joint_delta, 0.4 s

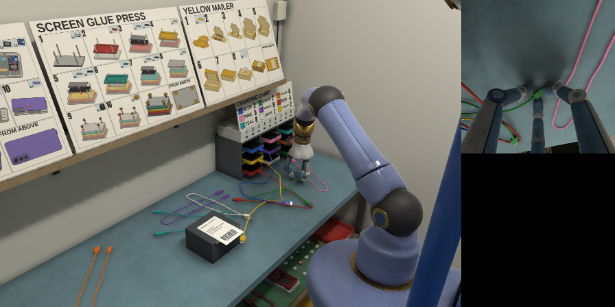R joints 20 53 -28 76 27 59 90, 509 -329 17, -1 4 -100, -81 -59 -1, 20, tips 0 -19 147, 15 9 146, -16 9 146. Torso joints 460. Base. Camera -130 804 759, 59 -67 -45, -75 -66 0

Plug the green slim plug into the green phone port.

R500497500498499508501501t500500500i501500502m500500500 B500500500
